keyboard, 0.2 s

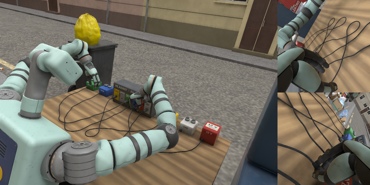R 33 519 908, 8 99 11, -85 0 53, 9, tips 13 26 104, 22 46 106, 5 49 105. L -201 426 965, 9 99 12, -77 0 64, 32, tips 13 -17 105, 21 -62 105, 5 -62 106. Base. Camera 575, 4 42 91, 99 -10 0

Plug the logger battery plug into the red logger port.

R> d2 r1 w4 x9
